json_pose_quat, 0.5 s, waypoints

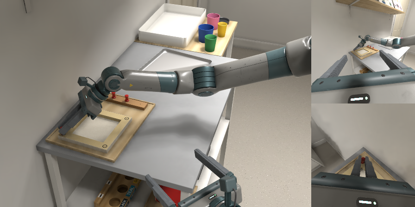R 939 -162 869, 69 29 -67, 39 -92 0, 15. L 526 206 1080, 56 -81 -16, -81 -58 12, 128. Base. Camera 514 849 1726, 7 -81 -58, -100 -9 0
{"right": {"position": [0.939, -0.162, 0.869], "rotation": [0.082, -0.894, -0.182, -0.401], "gripper": 0.015}, "left": {"position": [0.526, 0.206, 1.080], "rotation": [0.337, 0.693, -0.312, 0.556], "gripper": 0.128}, "base": [0.000, 0.000, 0.000]}

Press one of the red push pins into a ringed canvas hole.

{"right": {"position": [0.941, -0.162, 0.863], "rotation": [0.080, -0.896, -0.183, -0.396], "gripper": 0.000}, "left": {"position": [0.528, 0.206, 1.079]}}
